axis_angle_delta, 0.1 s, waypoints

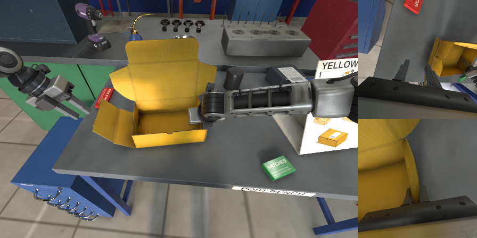R 519 -80 24, 49 5 -87, 11 -99 0, 9. L 474 317 118, 11 -41 -91, 10 -90 42, 40. Base. Head 0 49. Camera 114 1 498, 66 0 -75, 0 -100 0

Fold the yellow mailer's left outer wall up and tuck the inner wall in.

right position: 0.1 -0.3 -2.2; rotation: -0.12 -0.80 -0.58 0.9; gripper: 0.7
left position: 0.9 -0.7 -4.7; rotation: -0.94 -0.31 0.16 3.2
head: 0.2 -0.1
